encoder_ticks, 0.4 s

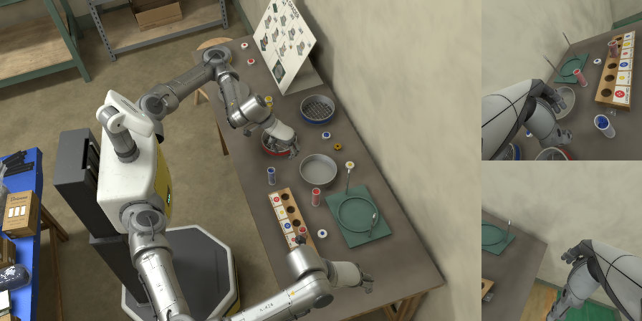R joints 75 94 -59 90 -87 66 -163, 622 -451 302, 0 0 -100, 100 0 0, 104, tips 9 -10 133, 25 112 135, 7 113 135, -11 113 131. L joints 52 60 -53 138 49 -77 57, 546 137 126, 0 0 -100, -88 47 0, 43, tips 14 -21 134, 26 -80 135, 7 -81 135, -11 -43 71. Torso joints 649. Base. Camera 428 -920 1597, -2 58 -81, 99 -10 -10
2899,3113,1373,3071,1057,2799,197,104,9,-10,133,25,112,135,7,113,135,-11,113,131,2644,2729,1442,3617,2601,1170,2699,43,14,-21,134,26,-80,135,7,-81,135,-11,-43,71,649,0,0,2048

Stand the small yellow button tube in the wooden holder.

2900,3112,1373,3071,1056,2800,197,104,9,-10,133,25,112,135,7,113,135,-11,113,131,2547,2961,1519,3604,2767,1396,2467,43,14,-21,134,25,-80,135,7,-81,135,-11,-43,71,649,0,0,2048
